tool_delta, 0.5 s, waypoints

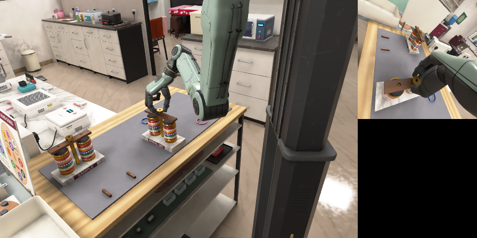R -125 545 1005, 1 100 -1, -98 1 -20, 22, tips 18 33 149, 31 75 151, 8 74 150, -13 49 80. Base. Camera 723, -4 51 86, 100 7 0

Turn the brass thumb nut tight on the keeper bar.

R501500500498500585483t503519495i499495497m500494497r500500493
